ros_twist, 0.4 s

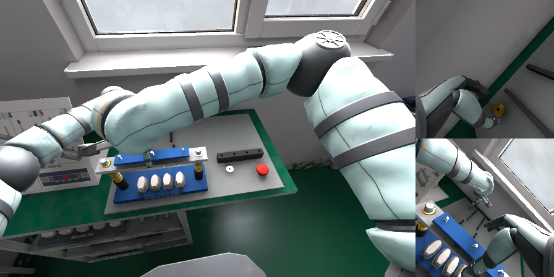R 425 85 216, -1 5 -100, 100 1 -1, 81, tips 13 -10 103, 20 89 104, 5 89 106. L 706 180 61, 0 0 -100, -100 3 0, 44, tips 13 -11 105, 20 -67 105, 5 -67 105. Base. Head -9 41. Camera 151 -12 551, 64 -12 -76, -16 -99 2

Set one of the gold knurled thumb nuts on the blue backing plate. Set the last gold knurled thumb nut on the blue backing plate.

right_twist: {linear: {x: 0.001, y: -0.015, z: 0.006}, angular: {x: 0.00, y: 0.00, z: 0.12}}
right_gripper: {position: 0.072}
right_thumb: {thumb_x: 0.000, thumb_y: 0.031, thumb_z: 0.002}
right_index: {index_x: 0.000, index_y: -0.017, index_z: 0.002}
right_middle: {middle_x: 0.000, middle_y: -0.017, middle_z: 0.000}
left_twist: {linear: {x: 0.000, y: 0.000, z: 0.000}, angular: {x: 0.00, y: 0.00, z: 0.00}}
left_gripper: {position: 0.043}
left_thumb: {thumb_x: 0.000, thumb_y: 0.000, thumb_z: 0.000}
left_index: {index_x: 0.000, index_y: 0.000, index_z: 0.000}
left_middle: {middle_x: 0.000, middle_y: 0.000, middle_z: 0.000}
cmd_vel: {linear: {x: 0.000, y: 0.000}, angular: {z: 0.000}}
head: {pan: 0.00, tilt: 0.00}
